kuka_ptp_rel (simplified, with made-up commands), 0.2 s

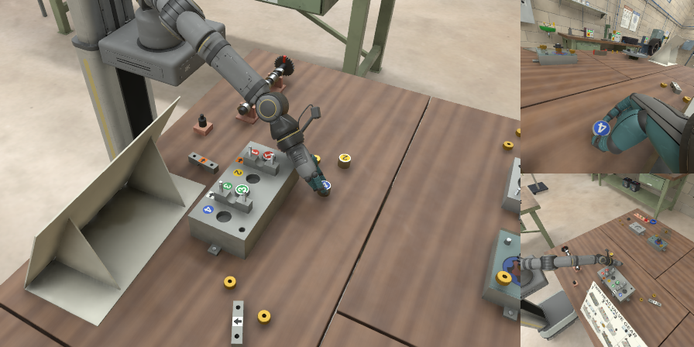R joints 42 78 38 49 106 -18 -93, 702 -265 876, 48 28 -83, 50 -86 0, 15, tips 13 20 104, 13 58 105, 6 37 55. Torso joints 593. Base. Camera 907 -983 1635, -33 63 -70, 89 46 0

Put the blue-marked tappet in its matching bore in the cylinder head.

PTP_REL {A1 1.23, A2 -3.00, A3 1.68, A4 2.18, A5 0.96, A6 -1.86, A7 -1.20}
GRIP(0.3)
SET_middle({middle_x 0.0, middle_y 0.0, middle_z -2.0})
